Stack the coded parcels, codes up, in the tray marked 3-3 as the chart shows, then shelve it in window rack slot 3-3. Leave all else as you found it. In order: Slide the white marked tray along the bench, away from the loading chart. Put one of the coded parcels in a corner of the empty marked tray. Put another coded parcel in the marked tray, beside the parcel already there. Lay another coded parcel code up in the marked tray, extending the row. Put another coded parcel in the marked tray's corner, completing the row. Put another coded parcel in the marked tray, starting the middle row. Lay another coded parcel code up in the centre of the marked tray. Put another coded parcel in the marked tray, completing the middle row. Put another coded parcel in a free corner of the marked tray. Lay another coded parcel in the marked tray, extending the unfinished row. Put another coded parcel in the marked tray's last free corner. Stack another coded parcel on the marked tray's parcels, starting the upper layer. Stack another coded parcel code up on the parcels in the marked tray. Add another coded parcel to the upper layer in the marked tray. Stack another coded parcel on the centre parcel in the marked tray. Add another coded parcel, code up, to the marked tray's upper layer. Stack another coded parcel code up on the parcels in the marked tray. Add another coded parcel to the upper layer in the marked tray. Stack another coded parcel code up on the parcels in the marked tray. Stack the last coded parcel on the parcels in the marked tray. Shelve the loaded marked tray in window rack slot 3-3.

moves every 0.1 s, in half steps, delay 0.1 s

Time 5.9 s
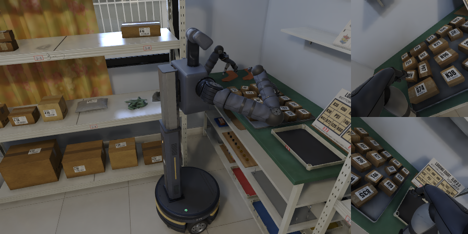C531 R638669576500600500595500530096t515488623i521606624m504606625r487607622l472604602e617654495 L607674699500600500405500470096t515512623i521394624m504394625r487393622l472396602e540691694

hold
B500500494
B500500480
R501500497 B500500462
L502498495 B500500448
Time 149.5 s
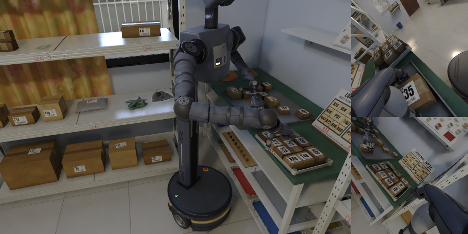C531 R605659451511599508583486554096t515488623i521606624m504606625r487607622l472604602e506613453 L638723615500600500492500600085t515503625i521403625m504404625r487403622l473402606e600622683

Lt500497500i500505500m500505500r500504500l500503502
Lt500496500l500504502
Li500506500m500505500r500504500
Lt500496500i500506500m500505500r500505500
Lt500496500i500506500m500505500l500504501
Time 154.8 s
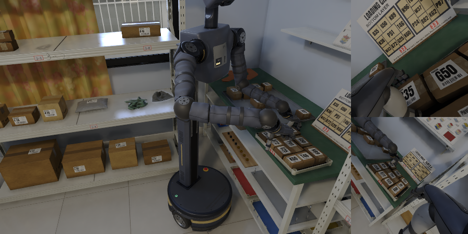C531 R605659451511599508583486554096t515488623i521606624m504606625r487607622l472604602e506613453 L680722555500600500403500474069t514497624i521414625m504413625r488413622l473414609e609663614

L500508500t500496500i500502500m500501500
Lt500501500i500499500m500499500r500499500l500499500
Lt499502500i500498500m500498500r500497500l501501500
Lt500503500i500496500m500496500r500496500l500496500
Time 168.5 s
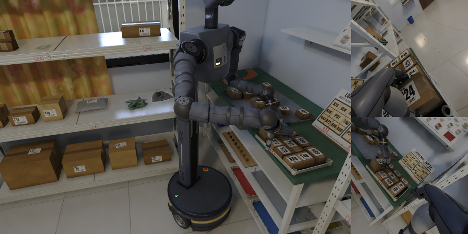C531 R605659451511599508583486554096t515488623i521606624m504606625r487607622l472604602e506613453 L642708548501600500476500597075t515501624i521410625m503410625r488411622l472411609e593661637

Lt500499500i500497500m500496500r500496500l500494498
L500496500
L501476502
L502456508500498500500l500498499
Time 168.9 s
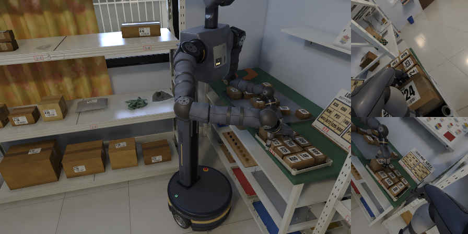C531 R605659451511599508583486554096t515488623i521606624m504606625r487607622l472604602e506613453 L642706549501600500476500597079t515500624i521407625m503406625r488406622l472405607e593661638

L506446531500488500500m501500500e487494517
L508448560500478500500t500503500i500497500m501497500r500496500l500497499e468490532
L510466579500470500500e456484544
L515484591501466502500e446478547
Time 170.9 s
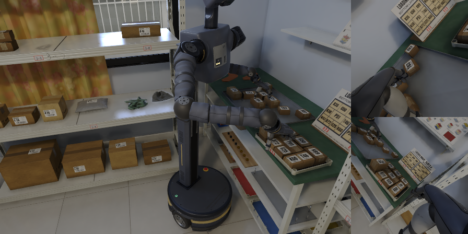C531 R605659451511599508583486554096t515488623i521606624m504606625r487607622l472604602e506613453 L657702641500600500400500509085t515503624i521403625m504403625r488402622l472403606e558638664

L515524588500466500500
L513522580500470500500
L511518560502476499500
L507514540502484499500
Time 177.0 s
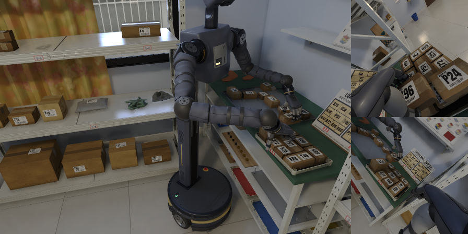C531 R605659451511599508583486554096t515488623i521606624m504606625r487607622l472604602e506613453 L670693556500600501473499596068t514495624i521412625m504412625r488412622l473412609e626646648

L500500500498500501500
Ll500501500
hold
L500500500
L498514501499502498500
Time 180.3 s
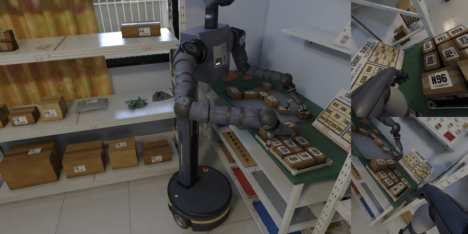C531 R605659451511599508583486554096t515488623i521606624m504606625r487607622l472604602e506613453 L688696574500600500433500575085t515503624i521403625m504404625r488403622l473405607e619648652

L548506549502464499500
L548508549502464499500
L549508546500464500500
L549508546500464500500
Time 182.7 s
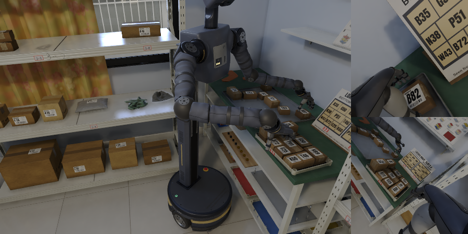C531 R605659451511599508583486554096t515488623i521606624m504606625r487607622l472604602e506613453 L729718614500600500402500480085t515503624i521403625m504403625r488403622l473405607e628653630

L500534500
L500522500
L500512500
hold
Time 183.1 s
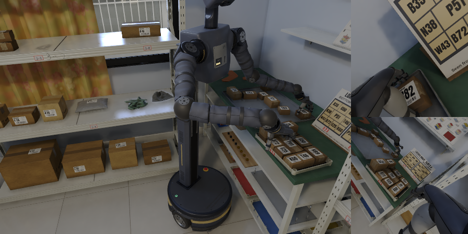C531 R605659451511599508583486554096t515488623i521606624m504606625r487607622l472604602e506613453 L729723614500600500402500480085t515503624i521403625m504403625r488403622l473405607e629653628

hold
Lt500495500i500505500m500504500r500503500l499505502
Lt500494500i500506500m500505500r500504500l499506502
Li500506500m500505500l499506502
Lt500495500i500506500m500505500r500504500l500504500
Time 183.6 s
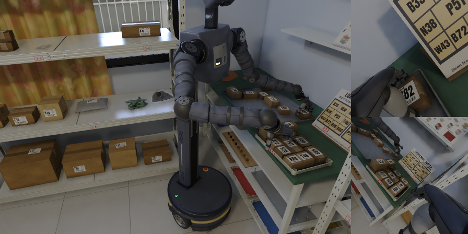C531 R605659451511599508583486554096t515488623i521606624m504606625r487607622l472604602e506613453 L729723614500600500402500480076t515499624i521408625m504407625r488406622l473412609e629653628

Lt500499500i500506500m500505500r500504500l500497499
Li500506500m500505500r500504500
Li500501500m500505500r500504500
Li500499500m500505500r500504500
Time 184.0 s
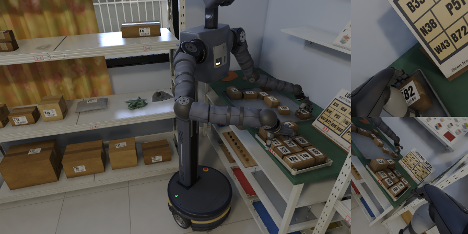C531 R605659451511599508583486554096t515488623i521606624m504606625r487607622l472604602e506613453 L729723614500600500402500480072t515499624i521413625m504413625r488410622l473413610e629653628

Lt500495501i500502501m499500500r500508500
Lt500489501i500505500m500501500
Lt500483501i500509500m500502500r500502500
Lt500482500m501504499
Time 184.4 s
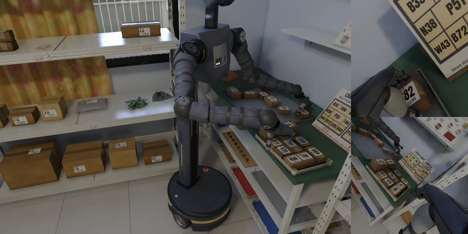C531 R605659451511599508583486554096t515488623i521606624m504606625r487607622l472604602e506613453 L729723614500600500402500480070t515498625i521414625m504414625r488415622l473412609e629653628

hold
L500496500
L500488500i500508500
L497470499t500485500m500504500
L494450494500504500500
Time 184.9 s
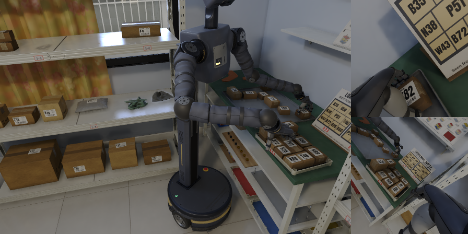C531 R605659451511599508583486554096t515488623i521606624m504606625r487607622l472604602e506613453 L729720614500600500402500480069t516497625i521414625m504413625r488414622l473412609e628653629

L478438478500512500500
L460434458500520500500
L445442444500526500500
L437452434500532500500
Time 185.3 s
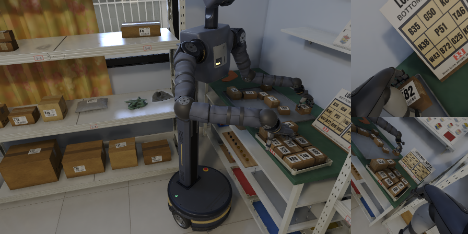C531 R605659451511599508583486554096t515488623i521606624m504606625r487607622l472604602e506613453 L721706606501600500400501494069t516497625i521413625m504413625r488414622l473411609e622655635

L433458430498534501500
L432462428499534503500
L432464428501534502500
L431468427500534500500
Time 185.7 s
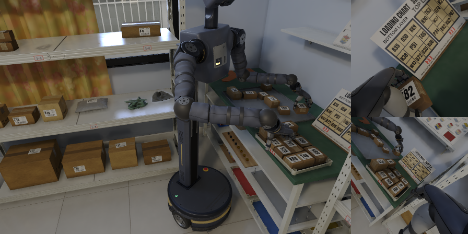C531 R605659451511599508583486554096t515488623i521606624m504606625r487607622l472604602e506613453 L706698590501600500402501520069t516497625i521413625m504413625r488414622l473411609e615656640

L431472427498536501500
L431474427499536503500
L428478426499536503500
L428482426500536500500
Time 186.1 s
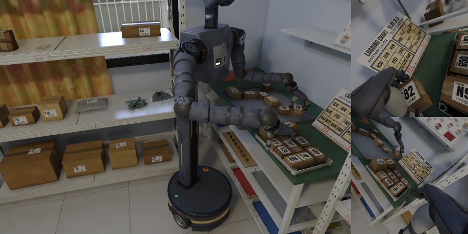C531 R605659451511599508583486554096t515488623i521606624m504606625r487607622l472604602e506613453 L690692574500600500411500546069t516497625i521413625m504413625r488414622l473411609e613656641

L430484425500536500500
L430488425498536501500
L430492425498536501500
L428494426500536500500
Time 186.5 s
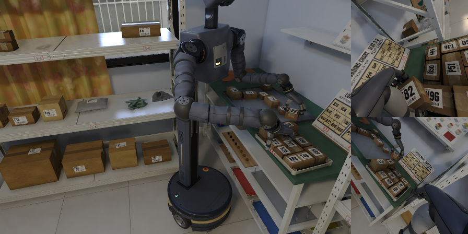C531 R605659451511599508583486554096t515488623i521606624m504606625r487607622l472604602e506613453 L676689559500600500425500566069t516497625i521413625m504413625r488414622l473411609e613656640

L428500426500536500500
L428504426499536503500
L428506426499536503500
L431510427500536500500
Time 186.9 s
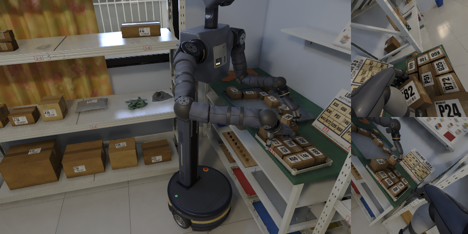C531 R605659451511599508583486554096t515488623i521606624m504606625r487607622l472604602e506613453 L658690540500600500449500586069t516497625i521413625m504413625r488414622l473411609e615658632

L434514429500532500500
L439514438498530501500
L453512453498524501500t499485500
L468508468500516500500
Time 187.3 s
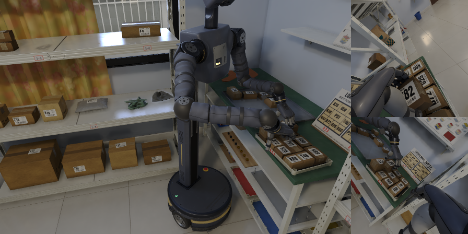C531 R605660451511599508583486554096t515488623i521606624m504606625r487607622l472604602e506613453 L645693527500600500470500595069t515497625i521413625m504413625r488414622l473411609e616660624

L484504484
hold
L501500502498500501500
hold
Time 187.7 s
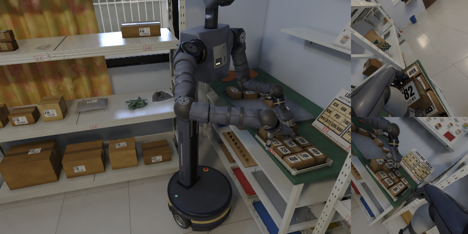C531 R605659451511599508583486554096t515488623i521606624m504606625r487607622l472604602e506613453 L643693524500600500473500596069t515497625i521414625m504413625r488414622l473411609e616660623

hold
L501512502500504500500
L502524503500508500500
L499536503
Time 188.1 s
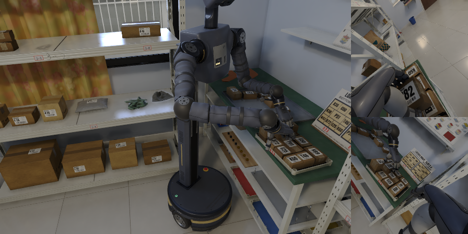C531 R605659451511599508583486554096t515488623i521606624m504606625r487607622l472604602e506613453 L643696525500600500476500597069t515497625i521414625m504413625r488414622l473411609e616660624

L498542501
L500544500
L500542500
L498538501
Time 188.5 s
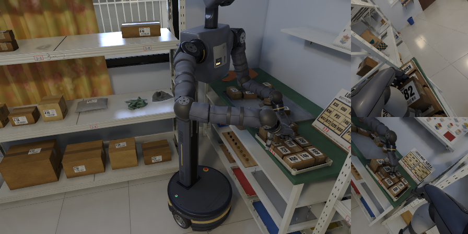C531 R605659451511599508583486554096t515488623i521606624m504606625r487607622l472604602e506613453 L643706525500600500477500597069t515497625i521414625m504413625r488414622l473411609e615660624

L500532500
L500522500
L500512500t500489500i499507500m500503500
L500506500t500496500i500502500m500501500r500501500l500499500
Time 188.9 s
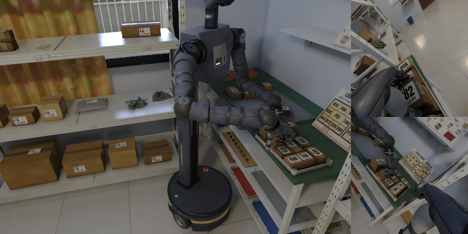C531 R605659451511599508583486554096t515488623i521606624m504606625r487607622l472604602e506613453 L643711525500600500476500597069t515497625i521413625m504413625r488414622l473411609e614660624

Lt500501500i500499500m500499500r500499500
Lt500502500i500498500m500498500r500497500l500498499
Lt500503500i500497500m500496500r500496500l500497499
Li500496500m500496500r500496500l500496499
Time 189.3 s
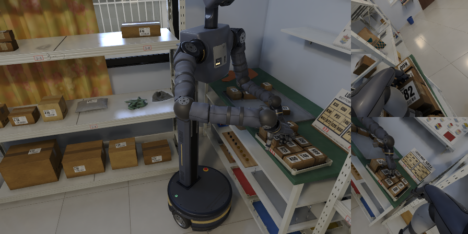C531 R605659451511599508583486554096t515488623i521606624m504606625r487607622l472604602e506613453 L643711525500600500476500597073t515500624i521412625m504412625r488412622l473410609e614660624

Lt500502500i500497500l500498499
Lt500501500i500497500m500497500r500497500l500499499
L500500500502500499500
L502496499508500502500
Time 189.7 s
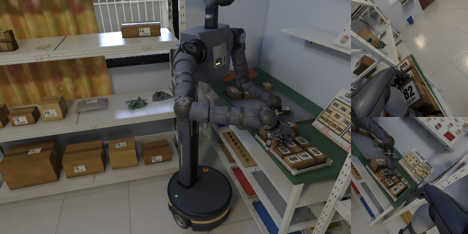C531 R605659451511599508583486554096t515488623i521606624m504606625r487607622l472604602e506613453 L643711525500600501476500597080t515502624i521407625m504407625r488408622l474410609e614661623

L502490496516500505500t500499500i500499500m500499500r500498500
L503488494522498506500t500498500l499496498
L505488493525498507500l499495498
L506488494524498505500t500499500
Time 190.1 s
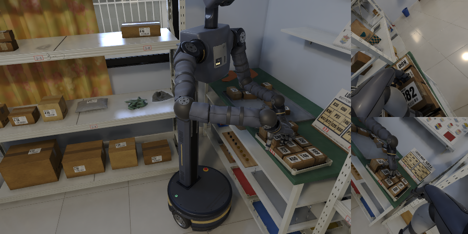C531 R605659451511599508583486554096t515488623i521606624m504606625r487607622l472604602e506613453 L644710524496599513476486596079t515500624i521407625m504406625r488406622l473410609e616660618

L502488496521498504500t500496500i500504500m500504500r500503499l499502501
L499494503t500495500m500505500
L499498507t500495500i500504500m500505500r500504500
L499500510t500499500i501500500m500500499r500505500
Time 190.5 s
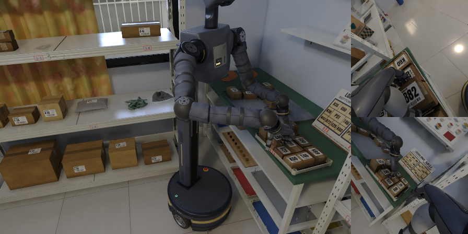C531 R605660451511599508583486554096t515488623i521606624m504606625r487607622l472604602e506613453 L644708525494597525476474594071t515496624i521410625m504411625r488409621l472411609e620659612

L499500510t500495500i500503500m500501500
L498500508t500497500m500503500
L498500505t499500500i500501500m500501500r500499500l500498499
L499496503t500502500r500498500
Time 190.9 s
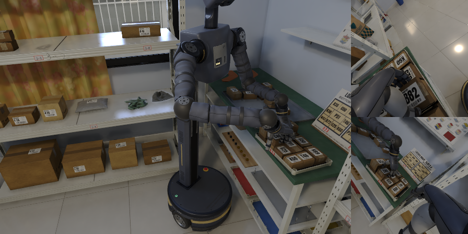C531 R605659451511599508583486554096t515488623i521606624m504606625r487607622l472604602e506613453 L644708526494597525476475594066t515493624i521412625m504413625r488413621l472412609e619659613

L501492497m500499500
L501492497t500501500
hold
hold
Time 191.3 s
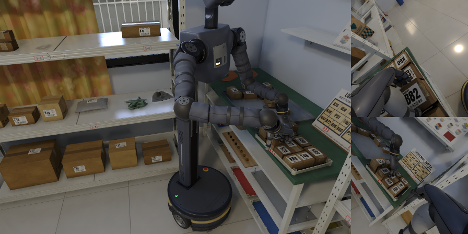C531 R605659451511599508583486554096t515488623i521606624m504606625r487607622l472604602e506613453 L644706526494597525476475594068t515495624i521412625m504412625r488411621l473413610e620659613

hold
L501476502
L503452510500498500500
L510442538500492500500
L515444567499486498500
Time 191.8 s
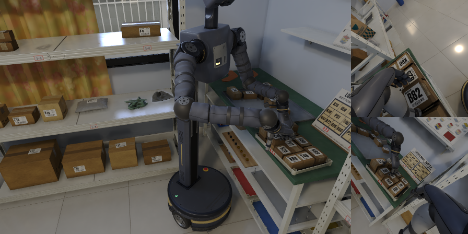C531 R605659451511599508583486554096t515488623i521606624m504606625r487607622l472604602e506613453 L644701527494597524475475593068t515495624i521412625m504412625r488411621l473413610e621659614

L522452587498480497500
L526462598498478497500t500504500i500496500m500496500r500496500l499493498
L525468601499478498500t500508500i500492500m500492500r500491500l500493498
L525470601501478497500t500508500r500492500l500493497
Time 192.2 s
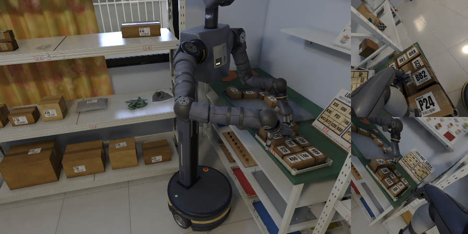C531 R605659451511599508583486554096t515488623i521606624m504606625r487607622l472604602e506613453 L649689548493597521460477589072t515497624i521409626m504410625r488409621l473410609e620655635

L527470600500478496500l500494497e477476585
L527472600498478497500
L525474601499478498500m500499500l499497499
L526474603499478498500
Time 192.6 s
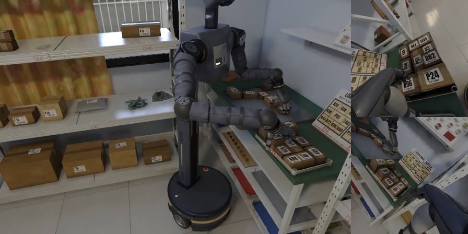C531 R605660451511599508583486554096t515488623i521606624m504606625r487607622l472604602e506613453 L655683570491598519444480581085t515503624i521404626m504404625r488403621l473403606e614649654

L526474603498476497500
L526476603500476496500
L525476601500478496500e445470549
L527476600500478496500
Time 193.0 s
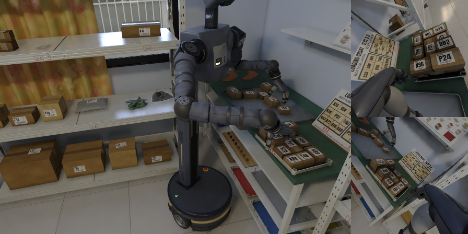C531 R605659451511599508583486554096t515488623i521606624m504606625r487607622l472604602e506613453 L661677593491598515430483570085t515503624i521404626m504403625r488403621l472402606e603641668

L526476603500476496500
L526476603498476497500
L526476603498478497500
L526478603500478496500
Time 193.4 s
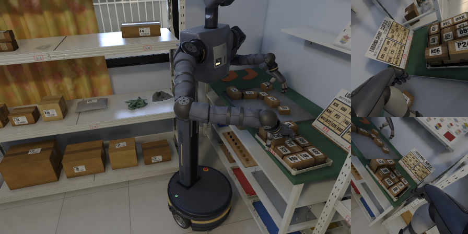C531 R605659451511599508583486554096t515488623i521606624m504606625r487607622l472604602e506613453 L666672615491599512419486556085t515503624i521404626m504403625r488403621l472402606e591635675

L526478603500476496500
L526478603499476498500
L526478603499478498500
L526480603498478497500
